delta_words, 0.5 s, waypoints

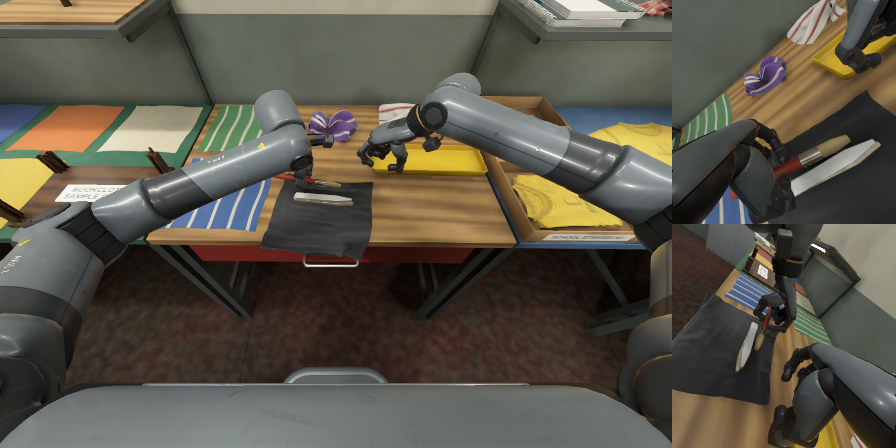R 111 437 480, 0 100 0, -89 -1 46, 19, tips 17 21 107, 26 70 109, 6 44 75, -13 40 66. L -82 477 465, -1 97 -26, -3 -26 -97, 5, tips 17 -30 108, 25 -59 109, 6 -44 65, -13 -42 58. Base. Head 0 55. Camera 1304, 0 82 57, 100 0 0

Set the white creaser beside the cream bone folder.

R right 15 up 2 away 7 ccw 15 open 1t500500500i500501500m500500499r500500499 L right 48 down 10 near 2 tipnear 2 ccw 1 close 5t501496499i500503499m500500500r500500500
